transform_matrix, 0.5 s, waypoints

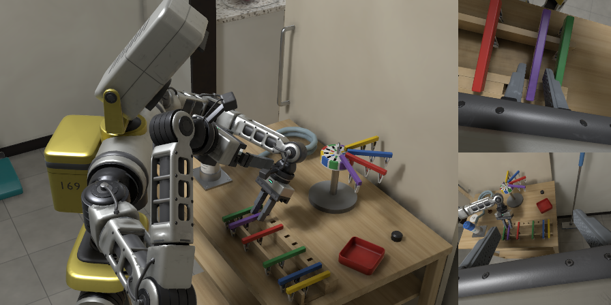R 320 -152 546, 58 60 -55, 70 -72 -5, 110. L 341 255 56, -44 -30 -85, -57 82 0, 27. Base. Camera 368 -1201 1236, -6 83 -55, 100 8 1
right matrix: 0.422 0.696 0.581 0.320 0.352 -0.716 0.603 -0.152 0.836 -0.050 -0.547 0.546; gripper: 0.110
left matrix: -0.693 -0.572 -0.439 0.341 -0.485 0.820 -0.303 0.255 0.534 0.003 -0.846 0.056; gripper: 0.027
base: 0.000 0.000 0.000

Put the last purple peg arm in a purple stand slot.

left matrix: -0.697 -0.573 -0.431 0.342 -0.487 0.820 -0.301 0.255 0.526 0.000 -0.850 0.058; gripper: 0.000
